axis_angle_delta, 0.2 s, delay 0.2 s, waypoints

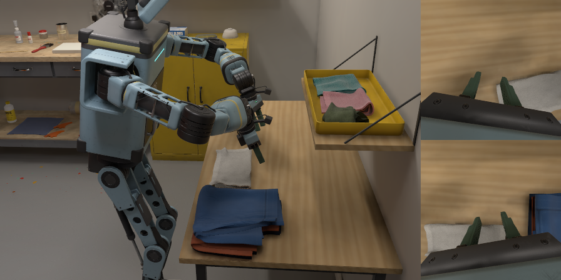R 483 -114 917, 37 8 -93, 22 -97 0, 44. L 482 158 915, 34 -15 -93, -38 -92 0, 44. Base. Camera 487 -1579 1717, -11 89 -45, 99 11 -4

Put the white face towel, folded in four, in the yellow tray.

right position: -6.4 1.6 -0.4; rotation: 0.88 -0.47 0.01 0.4; gripper: 5.2
left position: -0.9 -4.8 -0.5; rotation: 0.17 0.86 0.48 12.5; gripper: 5.2
base: -0.1 0.0 0.0
